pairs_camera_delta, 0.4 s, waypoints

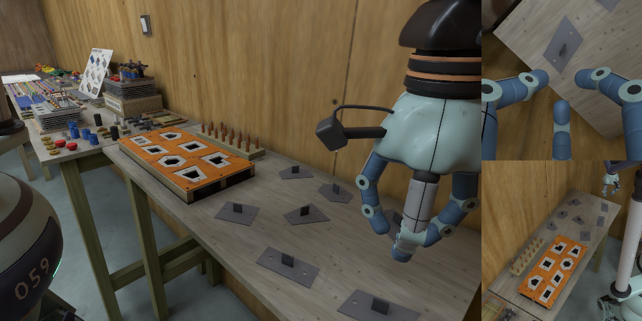R 171 78 294, 2 91 42, 49 -38 79, 30, tips 0 -23 147, 20 11 147, -20 11 147. Base. Camera 289, -2 -91 -42

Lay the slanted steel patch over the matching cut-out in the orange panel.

position x=+3 y=+71 z=+36 rotation rx=+0.0 ry=+0.4 rz=+0.3 grip=+1 thumb thumb_x=+0 thumb_y=+1 thumb_z=+0 index index_x=+0 index_y=+0 index_z=+0 middle middle_x=+0 middle_y=+0 middle_z=+0 | base forward=+0 left=+0 turn_left=+0.0
